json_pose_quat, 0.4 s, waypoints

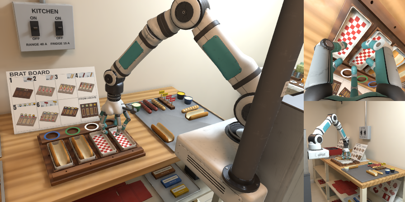R 545 259 91, 0 1 -100, 33 95 1, 70, tips 0 -43 147, 41 -13 147, 25 34 147, -25 34 146, -41 -14 146. Base. Camera -286 631 688, 74 -51 -44, -53 -84 9
{"arm": {"position": [0.545, 0.259, 0.091], "rotation": [0.002, -0.165, -0.986, -0.004], "gripper": 0.070, "thumb": [0.000, -0.043, 0.147], "index": [0.041, -0.013, 0.147], "middle": [0.025, 0.034, 0.147], "ring": [-0.025, 0.034, 0.146], "little": [-0.041, -0.014, 0.146]}, "base": [0.000, 0.000, 0.000]}

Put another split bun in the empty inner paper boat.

{"arm": {"position": [0.554, 0.107, 0.093], "rotation": [0.002, -0.329, -0.944, 0.002]}}
